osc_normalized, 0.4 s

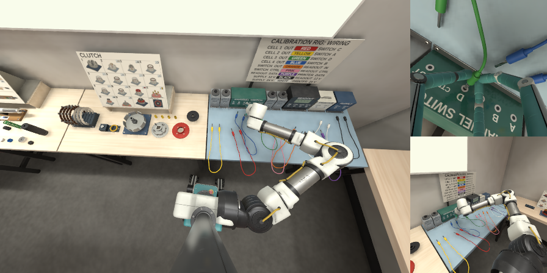R 698 -242 47, 55 -5 -83, -6 99 -10, 6, tips 0 -18 198, 3 4 197, -5 4 199. Base. Camera 110 -1 926, 36 5 -93, 13 -99 -1

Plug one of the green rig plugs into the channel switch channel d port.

[0.059, 0.005, 0.001, 0.000, 0.000, 0.000, 0.68, 0.000, 0.000, 0.000, 0.000, 0.000, 0.000, 0.000, 0.000, 0.000, 0.000, 0.000, 0.000]
